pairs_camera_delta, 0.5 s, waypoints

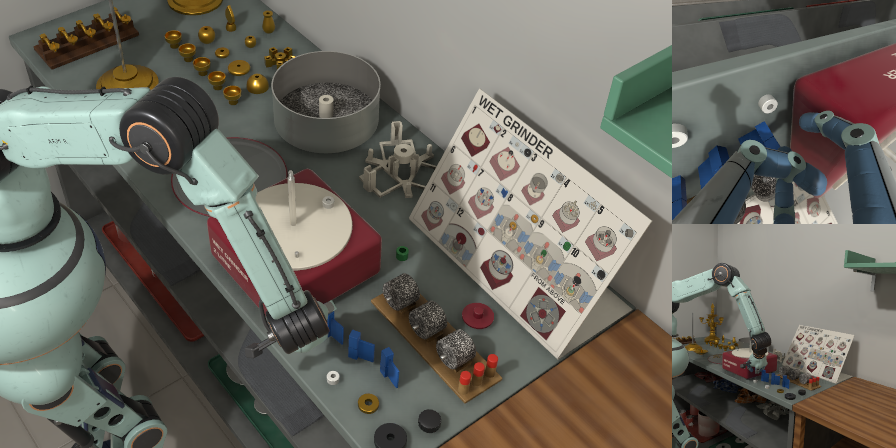R -56 173 1632, 0 11 99, -1 -99 11, 38, tips 0 28 102, 23 13 147, -23 14 147. Base. Camera 1365, 0 -69 -73

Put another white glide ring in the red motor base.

position x=-3 y=+37 z=+35 grip=-1 thumb thumb_x=+0 thumb_y=+1 thumb_z=+1 index index_x=+0 index_y=+0 index_z=+0 middle middle_x=+0 middle_y=+0 middle_z=+0
